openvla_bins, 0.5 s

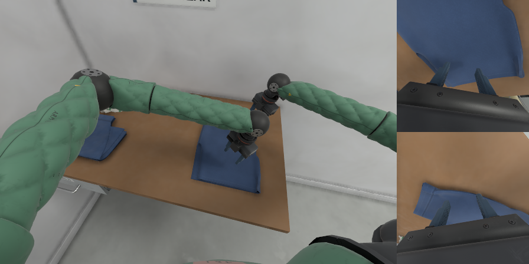R 285 -71 900, -21 60 77, 53 74 -43, 62. L 144 97 754, -22 60 77, 59 71 -39, 60. Base. Head -10 48. Camera 1512, 0 -66 -75

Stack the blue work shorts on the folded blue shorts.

120 154 111 118 171 159 143 98 108 153 118 172 161 145 128 128 128 128 128
